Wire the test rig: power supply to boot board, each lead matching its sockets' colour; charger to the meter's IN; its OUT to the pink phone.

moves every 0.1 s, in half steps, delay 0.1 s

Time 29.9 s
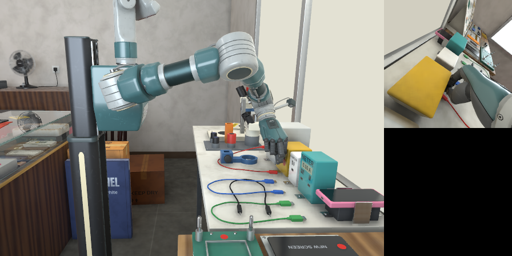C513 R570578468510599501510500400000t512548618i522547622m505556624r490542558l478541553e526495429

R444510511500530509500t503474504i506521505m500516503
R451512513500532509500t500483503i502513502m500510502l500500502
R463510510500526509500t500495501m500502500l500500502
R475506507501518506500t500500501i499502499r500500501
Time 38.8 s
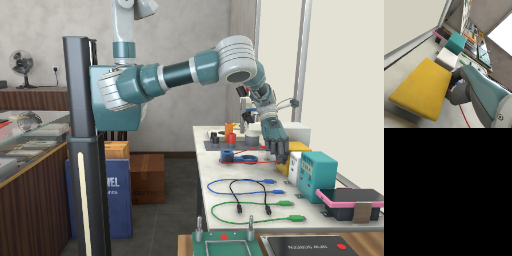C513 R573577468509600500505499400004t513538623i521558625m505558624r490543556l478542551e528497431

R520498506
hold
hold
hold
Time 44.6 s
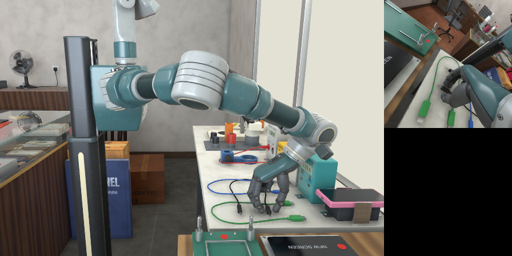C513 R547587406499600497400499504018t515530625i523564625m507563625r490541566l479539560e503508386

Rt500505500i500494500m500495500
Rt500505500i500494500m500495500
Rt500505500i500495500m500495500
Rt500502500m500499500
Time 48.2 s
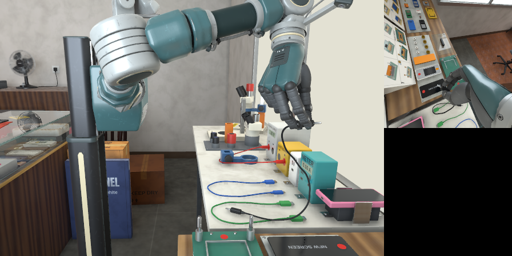C513 R551525378539592505438531428005t515537624i524557625m507557625r490543556l478542551e472494372

R494500596497480503500e515476513
R494500605499478503500
R491500604499478503500
R491502604497478503500
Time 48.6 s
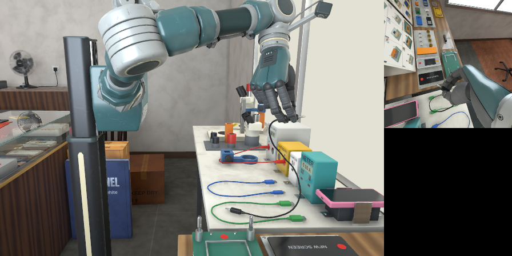C513 R550526396537593509447528420005t515537624i524557625m507557625r490543556l478542551e477488375

R493502604497478503500e532468528
R494502605499478503500e531464532
R493502604499478503500e536464537
R493510604497480503500e542468541
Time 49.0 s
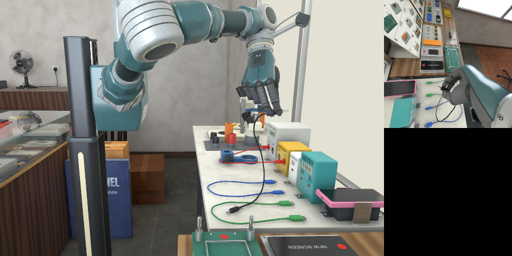C513 R549527420533594512462525411005t515537624i524557625m507557625r490543556l478542551e484481382

R494520601495480504500e547472547
R499534597496482506500e551478552
R501544591494482507500
R502552589492484508500
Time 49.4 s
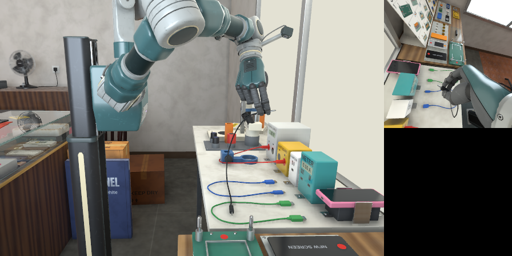C513 R548532438528595513471521406005t515537624i524557625m507557625r490543556l478542551e495475393

R502554589492484508500
R502554589494484507500
R500552590494484507500e558500577
R500552590492486506500e557502584
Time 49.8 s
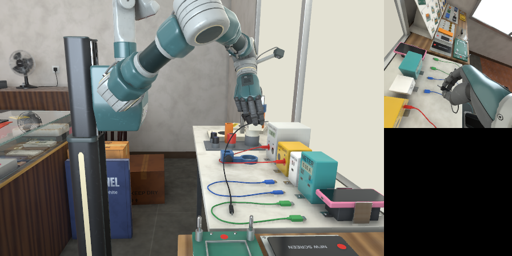C513 R549545458520597510483514402005t515537624i524557625m507557625r490543556l478542551e508475409

R502554589492486506500e555510590
R502556589492484506500
R504554588492484506500
R514554586492486508500
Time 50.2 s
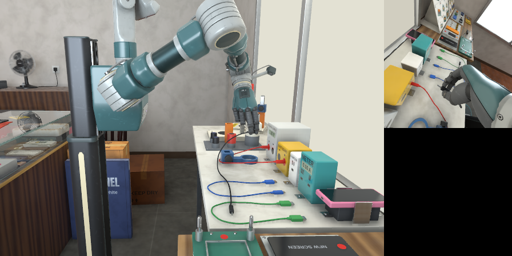C513 R549555474516599506492507401005t515537624i524557625m507557625r490543556l478542551e519478429

R523558582493488510500
R531560576493490510500
R536560572493492510500
R536552558495494509500
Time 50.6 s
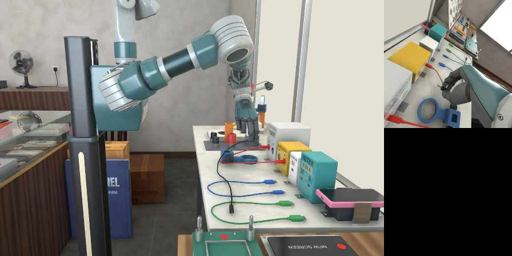C513 R555567490508600501500501400005t515537624i524557625m507557625r490543556l478542551e527488448

R531544541498494505500
R524532520499496503500t504524490i497487495m499487493
R516522506
R507512501
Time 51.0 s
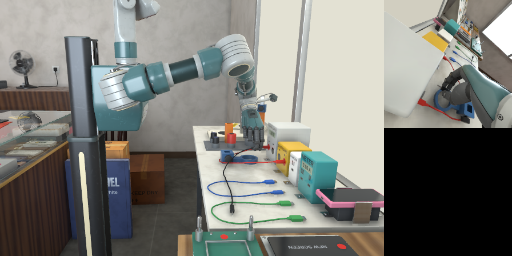C513 R561576497504600499503499400005t516537624i524557625m508557625r490543556l478542551e529495455

hold
R498498501
hold
hold
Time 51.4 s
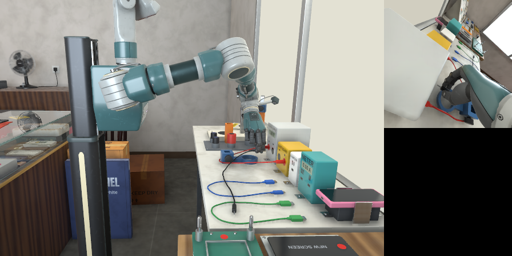C513 R561577497504600499503499400005t516537624i524557625m508557625r490543556l478542551e529495455

hold
R508500503
R517500504
R519500503
R519500503
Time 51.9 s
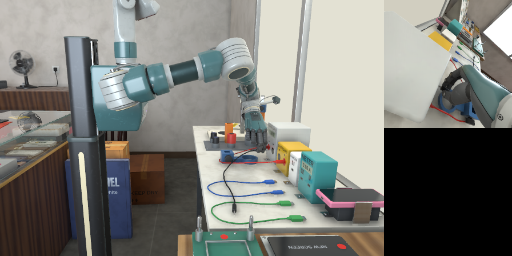C513 R564577498504600499503499400005t516537624i524557625m508557625r490543556l478542551e529496456

R516500502
R512498501
R509498500
R507498501
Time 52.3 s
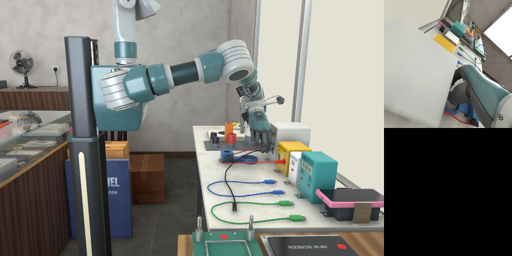C513 R567577498504600499503499400005t516537624i524557625m508557625r490543556l478542551e529497457

R505500502
R505500502
R505498502
R506498504
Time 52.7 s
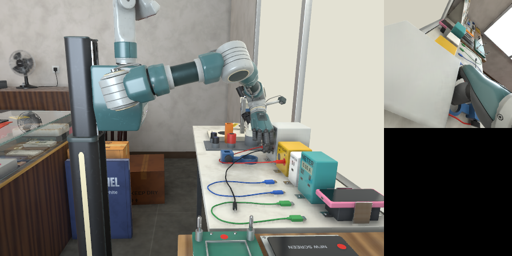C513 R569577498504600499503499400005t516537624i524557625m508557625r490543556l478542551e529498458

hold
R505500502
hold
hold
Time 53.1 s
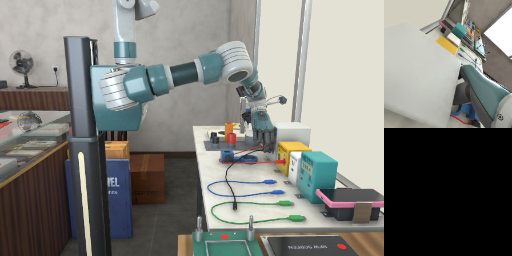C513 R569577498503600499503499400005t516537624i524557625m508556625r490543556l478542551e529498458

R505498502500500496500t504529487i496484493m497486492
R511498504t506541476i495477489m496479487
R512498503501500493500t507543474i496476488m497478486
R514500503501500493500t508543474
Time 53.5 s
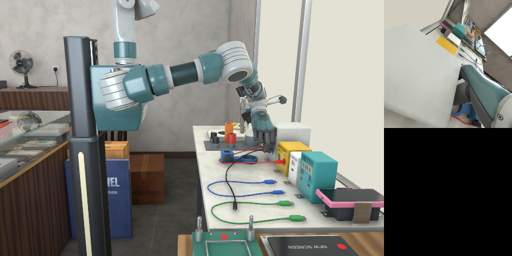C513 R570577498505600499503499400004t515537624i523557625m507556624r490543556l478542551e529498459

R515498504500498491500i496475488
R518498505
R519498505501500493500t508543473i497476488m499478488
R522498506
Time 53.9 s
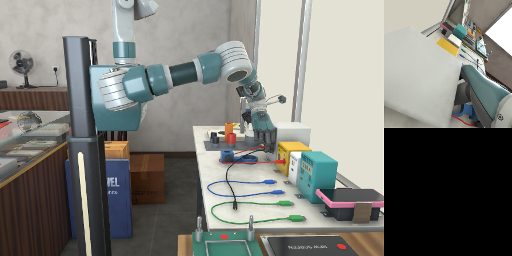C513 R571577498508600499503499400004t514538624i523557626m506557625r490543556l478542551e529498459

R525498507
R523498507
R523498507
hold
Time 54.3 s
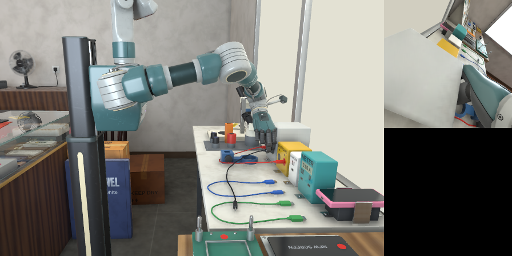C513 R572577498509600499502499400004t513538623i523558626m505557625r490543556l478542551e529499460

hold
R509498505501498502500t504524490i498487495m500488494
R497498503500498504500t500499500i500499500m500499500
R497498503i500501500m500501500
R497498503t499499500i500501500m500501500
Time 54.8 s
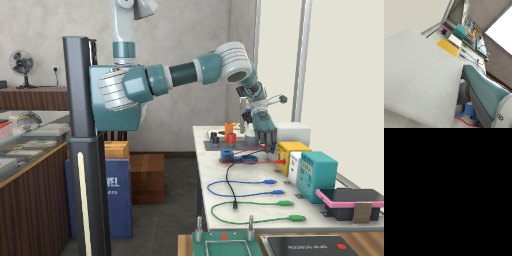C513 R572577498508600499502499400007t514537624i523559626m506559626r490543556l478542551e529498459

Rt500498499i500501499m500501499
R499498503501500502500t500497499i500502499m500501499
Rt501490500i500507499m500507499r500499504l501498502
Rt501488501i500509499m500509499l501498503
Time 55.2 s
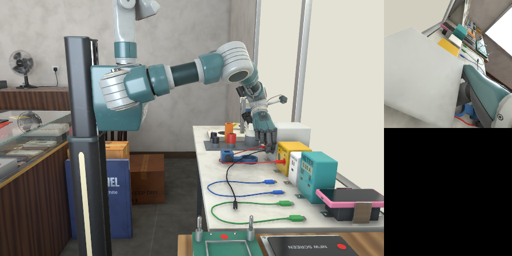C513 R571577499507600500503499400012t513535623i523562626m506562626r490543556l478542551e529498459

Rt502488501i500509499r500498507l500498505
Rt502492501m500501500l500499504
R494488501t501498501i501501501r500499506l500499505
R488470499t501509499i500498500r500500503l501500503
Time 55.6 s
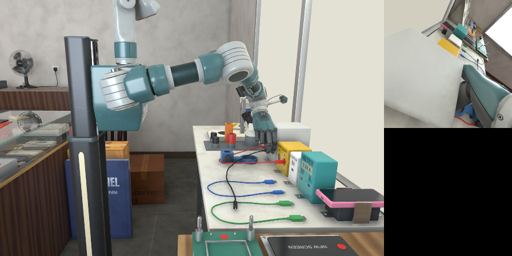C513 R571577498507600500503500400033t515522624i523571624m506569625r490541563l478539557e529498458

R475462478500514500500t502525494i499490498m500492497r500500499l501501500
R460466448501534502500t503536486i498484495m500486494r500500497l501501497
R454480420501548502500t499495501i501501501m501501501r500500501l500500501
R453492407501556502500i501506502r500500502l500500502
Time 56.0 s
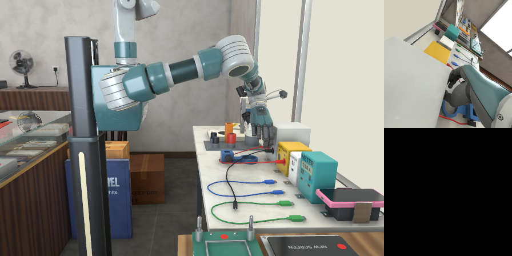C513 R566570491507600499488500401000t517549617i522559622m506558621r490541563l479540557e528493449

R453500403499560503500i501507503l500500502
R453502403499560503500m500503501r500500501l500500501
R454502404501560502500
R454502404501560502500
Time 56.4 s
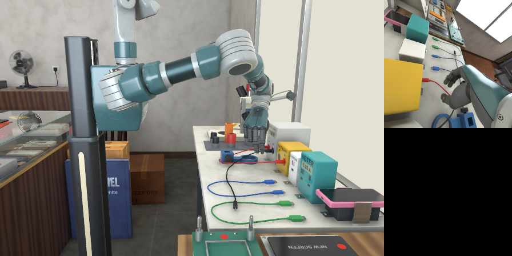C513 R555570469505600497444500417025t515527624i523567626m506567625r490540566l479539559e526492430

R454504404501558502500
R455506406501558502500
R455508406501558502500
R455508406501558502500e448508407
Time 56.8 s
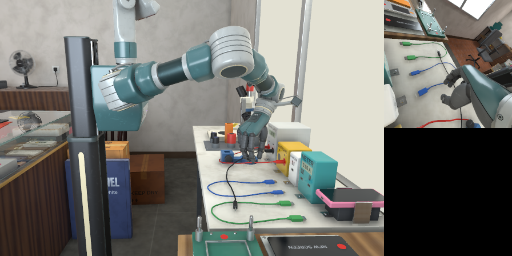C513 R547571451503600496418500443025t515527624i523567626m506567625r490540566l478539559e518494409

R454510404501558502500e439510406
R454510404501558502500e435514411
R455512406501558502500
R455512406503558501500
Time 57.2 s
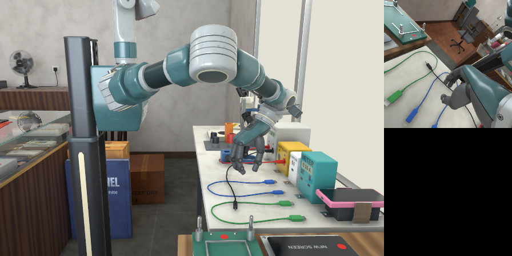C513 R537573431501600496402500482025t515526624i523567626m506567625r490540566l478539559e504496390

R461520421500546500500
R470534441500530500500e448544451
R483536466500514500500e473538473
R490532482
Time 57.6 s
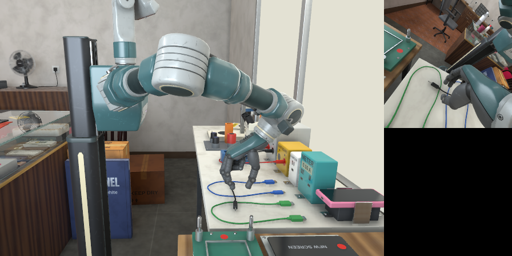C513 R530579416499600497401500511025t515526624i523567626m506567625r490540566l478539559e492504378

R495518493
R497508499498500501500
R498500501
hold
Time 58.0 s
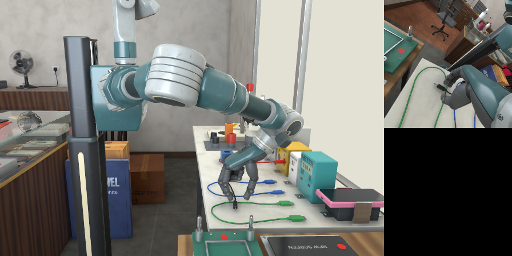C513 R529582414499600496401499512025t515526624i523567626m506567625r490540566l478539559e492505378

hold
R492500497500494500500
R489502494500488500500
R486508493500488500500
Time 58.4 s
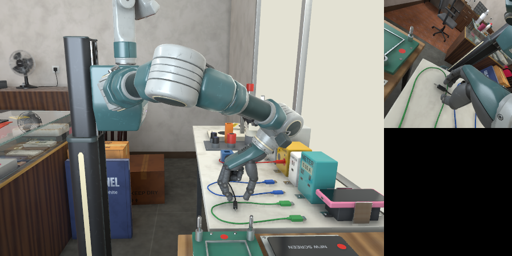C513 R528583413499600496400499508025t515526624i523567626m506567625r490540566l478539559e492505378

R489512496502492499500
hold
R496502500499498498500
hold
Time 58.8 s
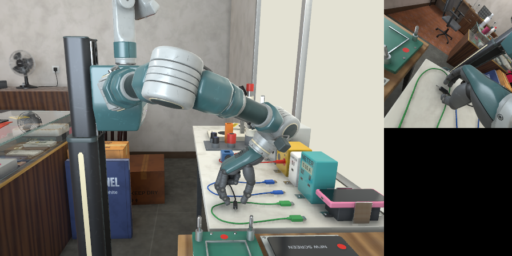C513 R527585413499600497400500504025t515526624i523567626m506567625r490540566l478539559e491506377

hold
hold
R499502503
R499508503
R499510503
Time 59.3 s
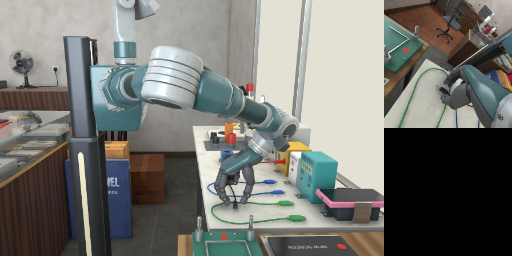C513 R527586413500600497400500504025t515526624i523567626m506567625r490540566l478539559e491506377

R498510501
R498508501
R498508501
R498498501
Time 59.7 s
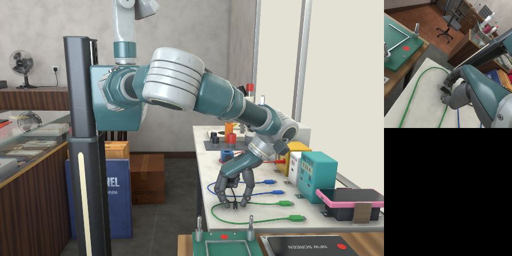C513 R527587413500600497400500504025t515526624i523567625m506567625r490540566l478539559e491507377

hold
hold
hold
hold
Rm500501500
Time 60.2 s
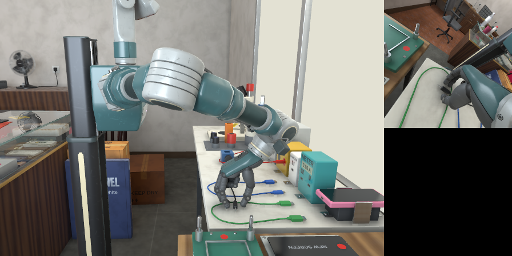C513 R527587413500600497400500504026t515526624i523567626m506567625r490540566l478539559e491507377

R499500503
R500502504
Rt500504500i500495500m500496500
hold
R499502503t500504500i500494499m500496500
Rt500503500i500493499m500495500
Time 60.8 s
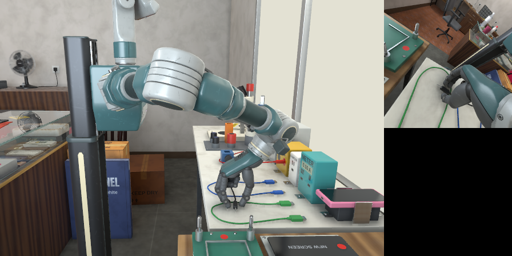C513 R527587413500600496400500504018t515530624i524564626m506564625r490540566l478539559e492507377

R499502503500500500500t500503500
Rt500503500i500496500m500496500
Rt500503500i500496500m500496500
Rt500504500i500496500m500496500
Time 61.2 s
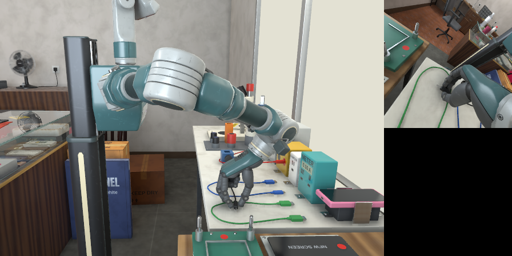C513 R527587413499600497400500504010t515533624i524558625m506559625r490540566l478539559e492507378

R498502501t500502500i500501500m500496500
Rt500499500i500501500m500496500
Rt500504499i499498500m500499500
Rt501514496i499492498m499495498r500500498l500500498
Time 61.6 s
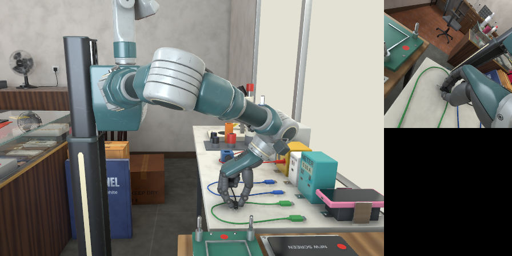C513 R527587413499600497400500504009t515533625i524558626m506556625r490540566l478539559e492507378

Rt502524492i498488496m499492496r500500497l501500497
Rt503526489i497487494m499489494
R498498501i497486495m499488494r500500497l501501497
R498488501t503525490r500500497
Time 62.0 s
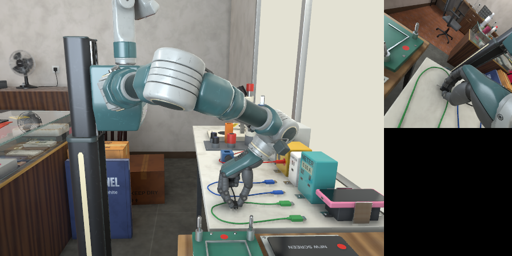C513 R527587413499600497400499504005t515536624i523556625m506556625r490540563l479539556e492507377

R500468509500496500500l500500498
R505440531500482500500i497486494r500500497l500500498
R512424552497466499500
R519430573497452499500r500501497l500501498
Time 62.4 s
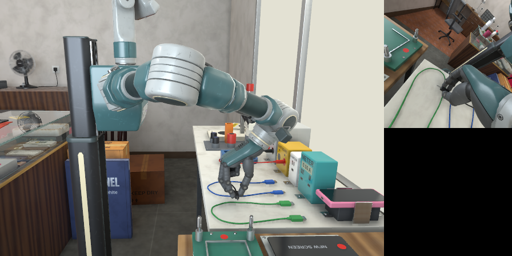C513 R529576418500600496400500492005t515535624i524555626m505555625r490540559l479540554e494503380

R522444584496444500500e561454559
R521450589496442500500
R523450588497442499500r500501498l500501498
R522454586499442498500
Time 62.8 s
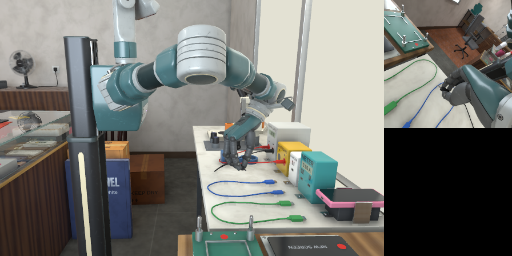C513 R534565435502600495412500453005t515535624i524555626m505555625r490541557l478541552e507494393

R524464585499440498500e547462578
R531482585499440498500r499501499e543456588
R537496584500442500500e541468589
R539508583500442500500
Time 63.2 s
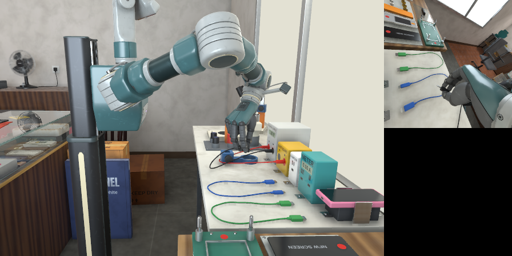C513 R541561453505600496440500420005t515535624i524555626m505555625r490542556l478542551e516486411

R541514583500442500500e535494581
R541518583500440500500e527486586
R543522579500442500500e523492582
R551534576501446502500
